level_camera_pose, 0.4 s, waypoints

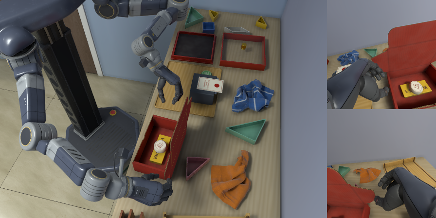R -29 872 358, 35 74 58, 86 0 -51, 26, tips 15 26 124, 21 67 125, 4 67 126, -12 68 122, -28 70 109. L -2 894 700, -7 88 -47, -98 2 17, 26, tips 15 -26 124, 21 -67 125, 4 -67 125, -13 -68 121, -27 -70 109. Base. Camera 1863, -2 81 59, 100 3 0
R493718340535574558586500449026t500500500i500500500m500500500r500500500l500500500 L499724425493588453402502517026t500500500i500500500m500500500r500500500l500500500 B500500500

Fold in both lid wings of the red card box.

R493718340534574558586500449026t500500501m500499499 L515718434492576435401500512026m500499500
